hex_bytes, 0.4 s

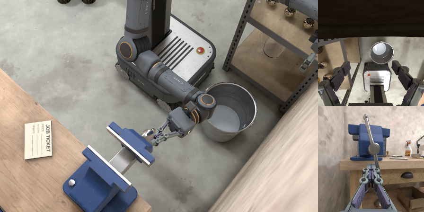R -10 923 300, -75 -26 -60, -63 0 78, 0. L 583 1082 675, 0 100 0, -66 0 -75, 106. Camera 1795, 1 91 41, 100 -2 0

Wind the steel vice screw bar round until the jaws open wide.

BF997B94E7FC8007FFFFF7EF81B7F7800800805000
